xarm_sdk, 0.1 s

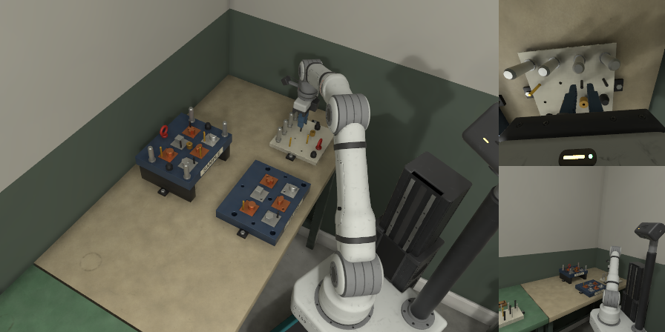R -272 -552 62, 0 0 -100, -93 -38 0, 18. Base. Camera 651 253 1142, -44 -51 -74, -79 61 4
arm.set_servo_cartesian([-272.3, -551.9, 62.0, -179.9, 0.1, -67.9])
arm.set_gripper_position(135)
base.move(0.0, 0.0, 0.0)

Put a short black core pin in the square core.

arm.set_servo_cartesian([-271.5, -552.4, 52.8, -180.1, 0.0, -67.9])
base.move(-0.1, 0.0, 0.0)
